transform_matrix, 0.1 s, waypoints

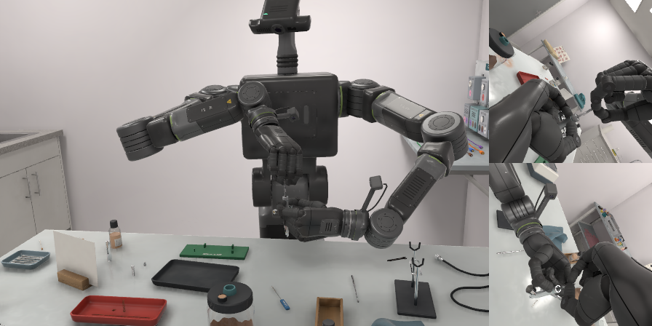R 445 -33 213, 22 -6 -97, 80 58 14, 0, tips 18 37 107, 19 52 108, 7 43 70, -10 41 63, -22 39 57. L 437 -41 176, -66 -73 17, -75 67 -1, 0, tips 18 -36 106, 19 -55 108, 7 -45 62, -11 -43 55, -23 -42 51. Base. Camera 1377 -72 502, -97 -5 -24, -4 100 -4
right matrix: -0.556 0.802 0.219 0.445 0.812 0.580 -0.059 -0.033 -0.174 0.145 -0.974 0.213; gripper: 0.000; thumb: 0.018 0.037 0.107; index: 0.019 0.052 0.108; middle: 0.007 0.043 0.070; ring: -0.010 0.041 0.063; little: -0.022 0.039 0.057
left matrix: 0.101 -0.746 -0.658 0.437 0.134 0.666 -0.734 -0.041 0.986 -0.014 0.167 0.176; gripper: 0.000; thumb: 0.018 -0.036 0.106; index: 0.019 -0.055 0.108; middle: 0.007 -0.045 0.062; ring: -0.011 -0.043 0.055; little: -0.023 -0.042 0.051
base: 0.000 0.000 0.000

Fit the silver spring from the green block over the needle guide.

right matrix: -0.559 0.802 0.209 0.445 0.811 0.581 -0.061 -0.033 -0.170 0.135 -0.976 0.198; thumb: 0.018 0.040 0.105; index: 0.020 0.050 0.107; middle: 0.006 0.044 0.070; little: -0.021 0.039 0.057
left matrix: 0.101 -0.746 -0.659 0.437 0.133 0.666 -0.734 -0.041 0.986 -0.013 0.167 0.176; thumb: 0.021 -0.056 0.094; index: 0.024 -0.035 0.090; ring: -0.010 -0.044 0.056; little: -0.022 -0.042 0.050
base: 0.000 0.000 0.001
